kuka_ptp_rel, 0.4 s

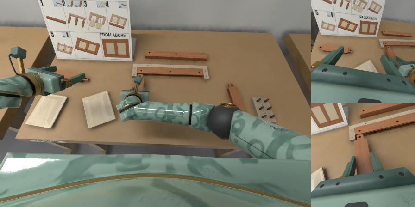R joints 44 -6 -90 71 18 -92 -60, 467 89 899, 78 -1 -63, 0 -100 0, 41. L joints 36 85 -66 128 15 -36 -97, 437 330 1053, 79 -22 -57, -27 -96 0, 110. Torso joints 452. Base. Camera 97 2 1470, 47 1 -88, 2 -100 0

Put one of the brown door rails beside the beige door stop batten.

R: PTP_REL {A1 0.90, A2 -1.75, A3 -1.40, A4 -6.89, A5 -1.45, A6 6.10, A7 -0.37}
R: GRIP(31.4)
